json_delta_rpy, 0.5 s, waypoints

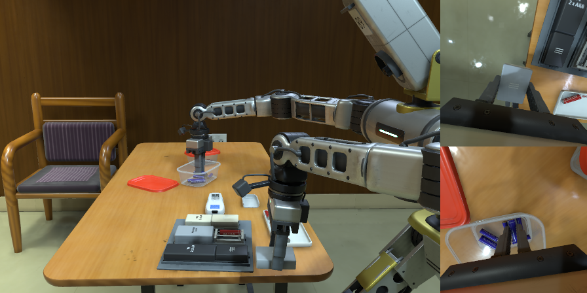R 508 -528 28, 0 0 -100, -53 -85 0, 13. L 409 160 63, 10 -2 -99, -17 -99 0, 53. Base. Camera 593 825 438, -11 -97 -23, -99 12 0

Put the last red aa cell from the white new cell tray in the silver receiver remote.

{"right": {"position": {"x": 0.0, "y": 0.0, "z": 5.5}, "grip": 0.26}, "left": {"rotation": {"roll": 0.1, "pitch": 0.0, "yaw": -0.1}, "grip": 0.39}, "base": {"forward": -0.1, "left": 0.0, "turn_left": 0.0}}
